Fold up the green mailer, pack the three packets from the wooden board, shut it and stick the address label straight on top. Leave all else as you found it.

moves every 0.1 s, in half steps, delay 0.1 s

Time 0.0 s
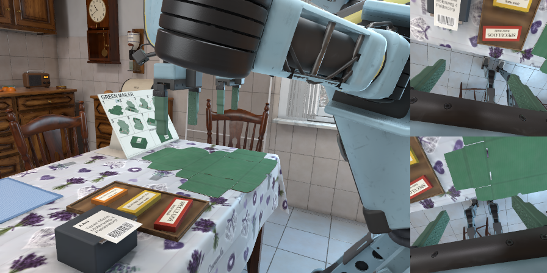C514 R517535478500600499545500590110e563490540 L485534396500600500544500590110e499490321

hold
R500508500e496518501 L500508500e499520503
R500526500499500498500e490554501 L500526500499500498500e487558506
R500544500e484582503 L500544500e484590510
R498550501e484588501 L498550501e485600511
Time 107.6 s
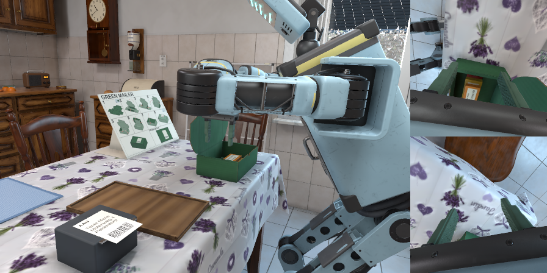C514 R526564601501600500595499533075e600517623 L510564478499600501410499544070e495514403

hold
hold
B496499499
B487497495
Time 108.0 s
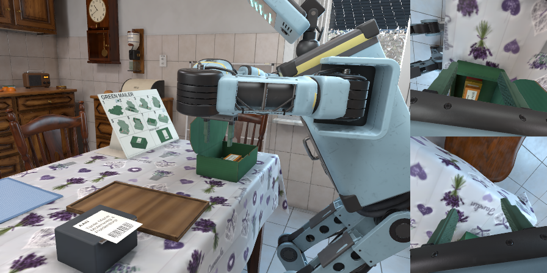C514 R526564601501600500595499533075e601517623 L510564478499600500410499544070e496514403

B474494491
B462490487
B452488483
B445486480
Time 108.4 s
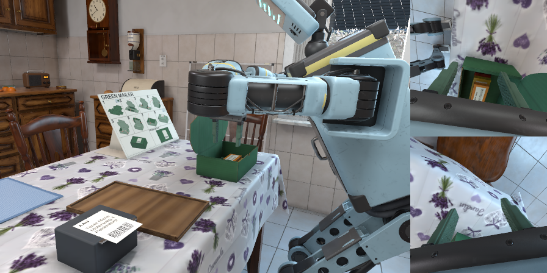C514 R543564604501600500595499530075e622517623 L523564481500600500412500547070e509514408

B440486479
B439485479
B441486480
B446487481
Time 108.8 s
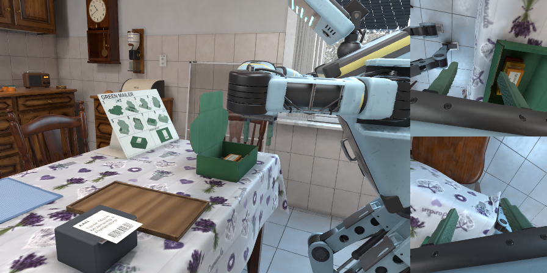C514 R579564609501600500597499524075e659517623 L551564487499600500415499552070e532514415

B453489483
B463491487
B475494491
B488497495
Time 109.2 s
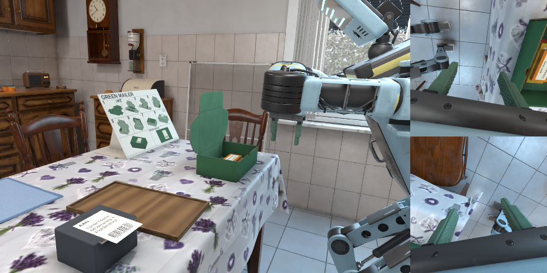C514 R603564610500600500598500519075e679517621 L571564490499600500417499556070e545514418

hold
hold
hold
hold
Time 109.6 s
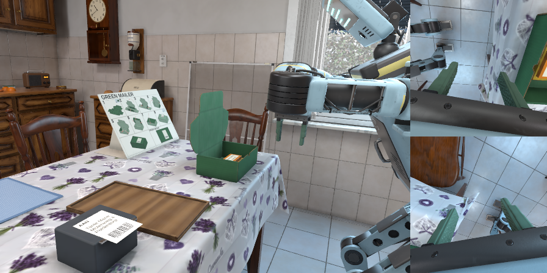C514 R606564611501600500598499519075e683517621 L573564491499600500418499557070e547514419

hold
hold
hold
R464486479499508503460 L460484496503498501464
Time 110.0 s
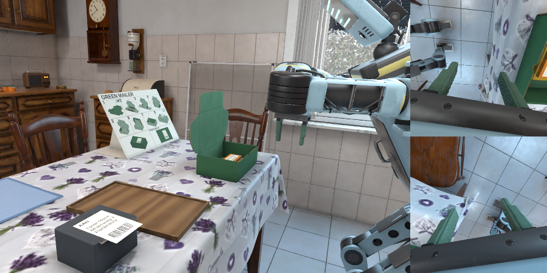C514 R607564611501600500598499518075e683517621 L573564491499600500418499557070e547514419

R430470456498518505500 L420468491507496502500
R415464444496520508500 L402464490510494503500
R416466446496520508500 L404466489508494504500
R417468450496520508500 L405464493508496504500
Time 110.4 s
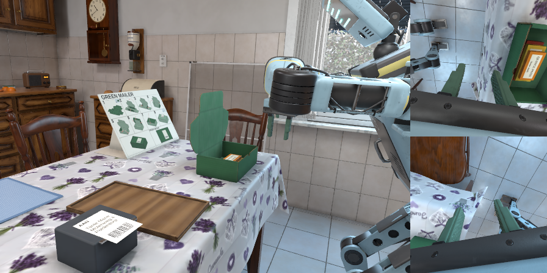C514 R592558601497600498600504507038e666518621 L557558489498600505416495554034e548512410

R418468452496520508500 L406464494508496504500
R415468450496520506500e414488481 L404466495508494504500
R415468449496520506500e419484477 L404468493508494504500
R415470449496520508500 L404468495508496504500
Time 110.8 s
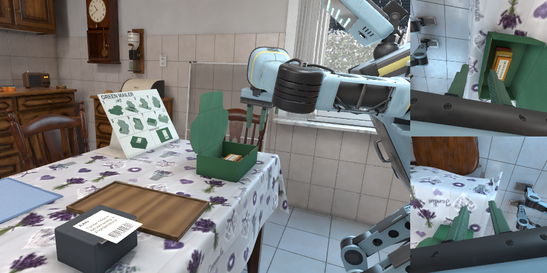C514 R574551590492600496599508491035e648516616 L536551487496599510414491550034e549510407

R415472450497520510500 L404468500508496504500
R414472453496520508500 L404470501508494504500
R412472454496520508500 L403472504508494504500
R412474452496520508500 L402474511508496505500
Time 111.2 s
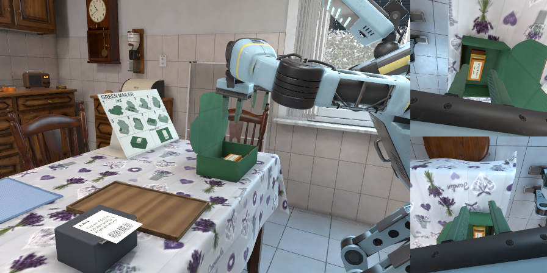C514 R556544579486599495596512475035e630513608 L515544487493599515412487546034e548507411

R412478454496520508500 L403480515508496505500
R417480461498518507500 L415490525505496502500
R423486465498516507500 L425500534503498501500
R422492467498512505500 L445504531
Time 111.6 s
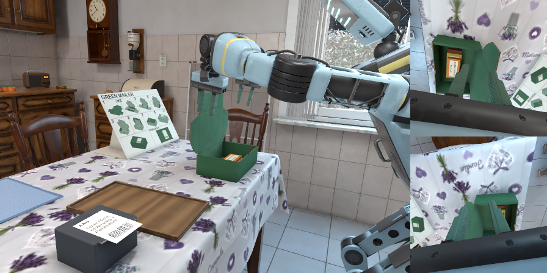C514 R539540570482598495592515463035e619510599 L497541489492598520411484543034e548506420

R412500469 L475502518
R427502476499502503500
R465502487
hold
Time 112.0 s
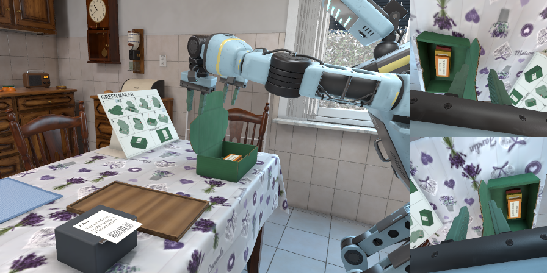C514 R521540563479598494589516457035e605507583 L490541493491598520411483543034e549504431

R501500504501500502500
hold
R499512498499500498500 L500512500499500498500
R498534494497500493500 L503532501497498493500
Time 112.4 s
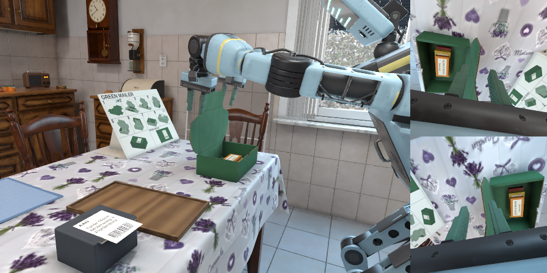C514 R521540563479598495589517457035e606508584 L490541493491598520411483543034e549505431

R497548493496500489500 L504548505494500489500
R497552493493500488500 L502552506494500489500
R499538496495500491500 L504540505497500491500
R501518497 L503518501
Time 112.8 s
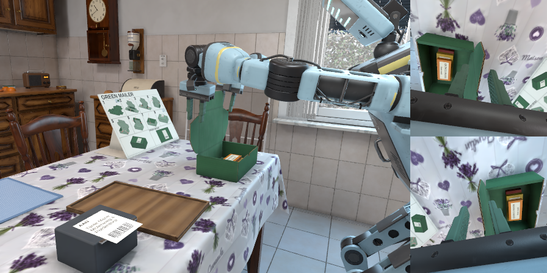C514 R521549562486599492590509457035e603511581 L491550494497599517410490543034e549508435

hold
R500500500
hold
R500500500500500500465 L500500500498500501465
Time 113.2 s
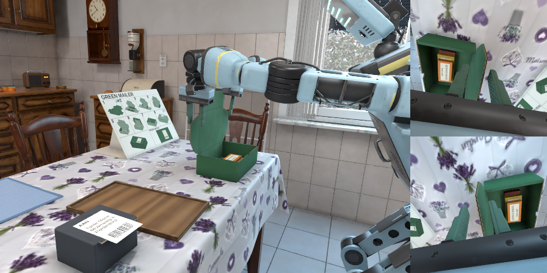C514 R521551562487599491590508457035e603512580 L491552494499599516410492543034e549509436

L500500500
L501500502500500500500
hold
hold
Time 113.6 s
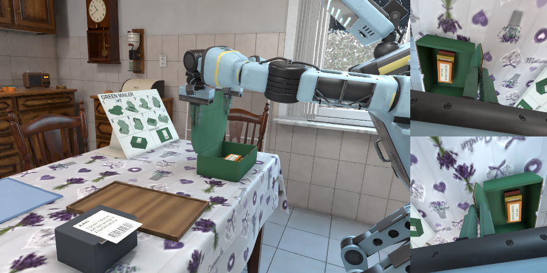C514 R521551562487599491590508457002e603512580 L491552494499599515410493543002e550509437

hold
hold
hold
R503500497499508498500 L504500499501492497500
R510500492499524496500 L511500496500476496500
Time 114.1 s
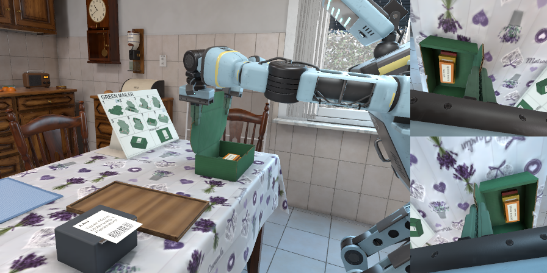C514 R521551561487599491589507455002e603512580 L491552494500599515409493541002e549509436

R515500490497534497500 L519500493500466496500
R519500487497536497500 L521500492500464496500
R519500487498536501500 L521502494502466499500
R519502487501536508500 L523502493506466504500
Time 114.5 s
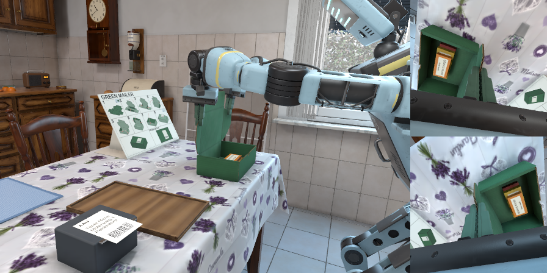C514 R525551559486599492574505433002e606514584 L495552493497599516401494516002e548510428

R520504484502534512500 L525504493509466507500
R520504484502534512500 L523504493509466507500
R516502486500536511500 L520504497508464505500e500500460
R510502488498536507500e509498512 L517504500507464502500
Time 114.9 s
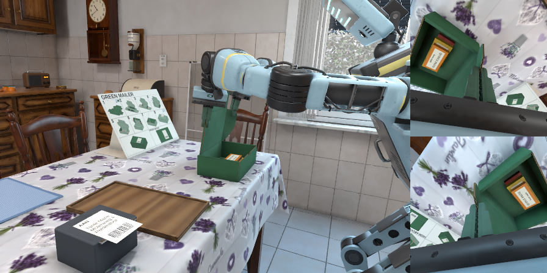C514 R529552556476597498553512416002e610516591 L500553491486597519401488490002e548512416

R506502487498536505500 L515504501506464500500
R506502487497536503500 L514504503506464498500
R506500487495538504500 L514504503507464497500
R504502488495538504500 L515504505507464497500
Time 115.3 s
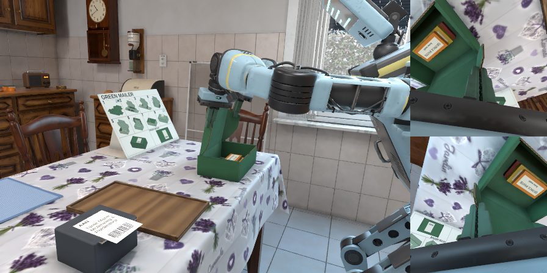C514 R530552554472596503528511405002e611516591 L503554492480596520408488463002e548512413

R502502489495536504500 L513504506507464497500
R501502487495536504500 L511504507507464497500
R500500487497536503500 L509504507507464495500
R500500487497536503500 L509502507507464495500
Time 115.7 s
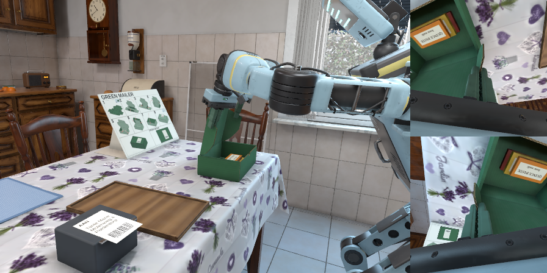C514 R531553551471595507500508400002e610517590 L505554493476595518422492438002e548513413

R498500488495536504500 L509502507505464496500
R498500488495536504500 L508502510505464496500
R498500488495536504500 L510504509507464495500
R498500488496536506500 L510504509507464497500
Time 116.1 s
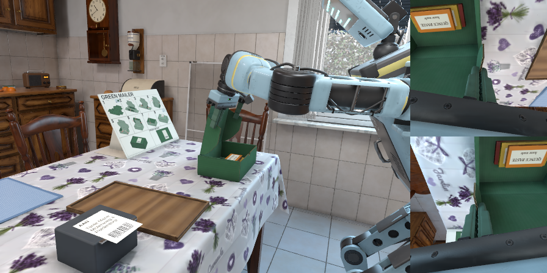C514 R531553549471595511473503404002e608517588 L507554494472595515442496419002e548513414

R500502487497536510500 L512506508508466499500
R501504487498534511500 L513506506509468501500
R508508486502524516500 L515512501512474508500
R518516485510512526500 L523520493516486520500e504512458
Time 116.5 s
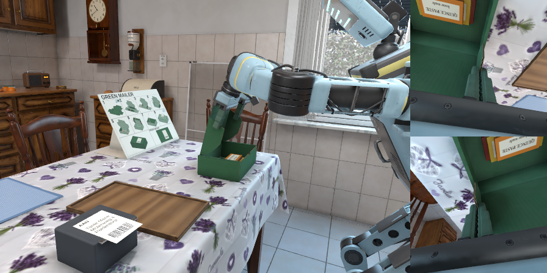C514 R532554546466593516451498413002e608519587 L510555496464592515462501407002e548514413

R527522486516504532500 L527526488517496528500
R529524485518500532500 L527530486515500529500
R526528488518498530500 L523532487513502529500
R522530490518496530500 L521534488513504529500
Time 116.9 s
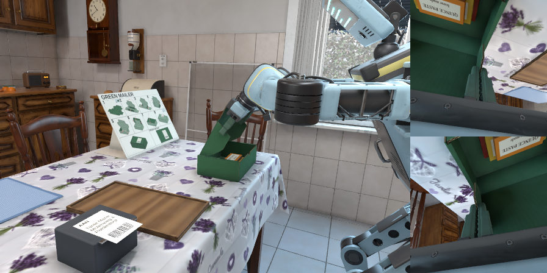C514 R537559543445579528451496413002e612523592 L515560493443578525463503407002e549519402

R522532490519496529500 L519536487511504530500
R520534490519496529500e506520504 L519536487511504530500
R515526494515496522500 L514530491508504522500
R507512497 L507516495503502509500
